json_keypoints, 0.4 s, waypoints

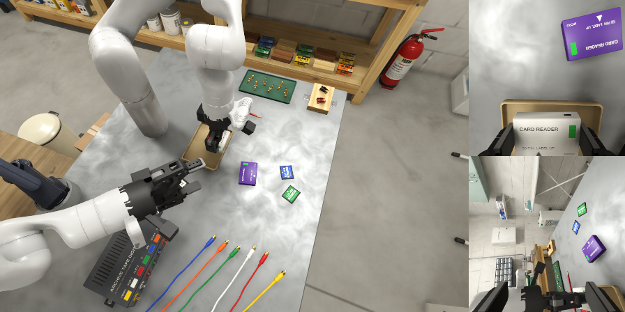R 360 212 182, 42 87 -27, -11 -24 -96, 85. L 298 375 62, -7 -1 -100, 22 -98 0, 69. Camera 546 94 647, -27 38 -88, 85 53 -3
{"right": {"points": [310.2, 107.8, 213.5, 366.4, 224.7, 232.4, 354.3, 199.4, 130.8]}, "left": {"points": [306.7, 376.7, 181.8, 308.1, 331.6, 62.0, 288.8, 418.8, 62.3]}}

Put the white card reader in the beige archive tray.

{"right": {"points": [310.3, 103.5, 213.3, 366.5, 220.2, 232.8, 354.7, 195.4, 131.1]}, "left": {"points": [291.2, 367.2, 165.3, 291.3, 326.6, 45.6, 277.1, 404.8, 45.4]}}
